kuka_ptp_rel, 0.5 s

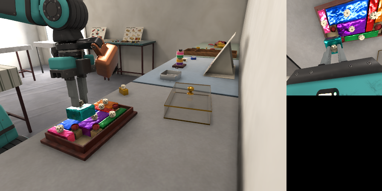R joints -15 -23 122 -6 77 11, 428 73 941, 10 -8 -99, -7 99 -8, 20. Camera 807 -220 1137, -47 79 -38, 86 51 -1

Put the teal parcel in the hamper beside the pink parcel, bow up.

PTP_REL {A1 0.85, A2 0.42, A3 1.86, A4 -0.07, A5 -2.20, A6 -0.58}
GRIP(0.4)
